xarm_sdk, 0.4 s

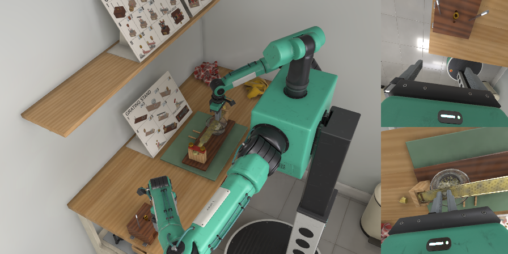R 516 -308 114, 0 0 -100, -6 100 0, 13. L 378 406 201, -1 0 -100, 1 -100 0, 110. Base. Camera -178 1010 1483, 40 -60 -69, -86 -51 -6
right.set_servo_cartesian([515.8, -307.9, 113.7, 179.9, 0.0, -176.8])
right.set_gripper_position(101)
left.set_servo_cartesian([378.3, 405.7, 200.9, 179.9, 0.5, 0.4])
left.set_gripper_position(850)
base.move(0.0, 0.0, 0.0)

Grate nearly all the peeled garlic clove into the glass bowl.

right.set_servo_cartesian([516.4, -326.1, 109.6, 180.2, -0.2, -176.8])
right.set_gripper_position(94)
left.set_servo_cartesian([378.6, 405.6, 200.9, 179.9, 0.5, 0.4])
base.move(0.1, 0.1, 0.0)
